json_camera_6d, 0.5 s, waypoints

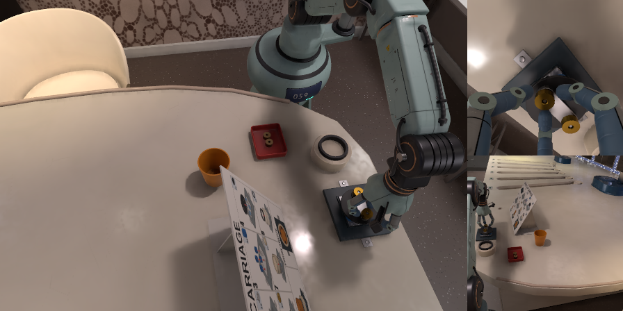R 318 135 696, 0 54 84, -46 -75 48, 33, tips 0 -25 147, 21 12 146, -21 12 146. Base. Camera 723, 1 -54 -84
{"arm": {"position": [0.318, 0.135, 0.696], "rotation": [-0.890, 0.382, -0.250, -0.456, -0.748, 0.482], "gripper": 0.033, "thumb": [0.000, -0.025, 0.147], "index": [0.021, 0.012, 0.146], "middle": [-0.021, 0.012, 0.146]}, "base": [0.000, 0.000, 0.000]}

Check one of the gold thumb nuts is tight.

{"arm": {"position": [0.318, 0.122, 0.681], "rotation": [-0.836, 0.459, -0.299, -0.548, -0.703, 0.453], "gripper": 0.036, "thumb": [0.000, -0.026, 0.147], "index": [0.022, 0.013, 0.146], "middle": [-0.023, 0.013, 0.146]}, "base": [0.000, 0.000, 0.000]}
